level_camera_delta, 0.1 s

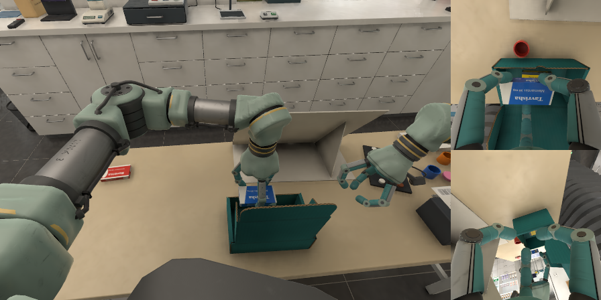R 323 485 321, -49 86 -11, -57 -42 -71, 36, tips 0 -26 133, 23 13 132, -22 13 132. L 80 498 339, 0 100 -4, 83 2 55, 60, tips 0 32 145, 30 -17 146, -42 -23 147. Base. Camera 623, 0 72 70, 100 0 0

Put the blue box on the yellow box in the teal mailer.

R500500500500500500501t500499500i500500500m500500500 L534510466500500499484t499496499i488496497m525512494 B500500500
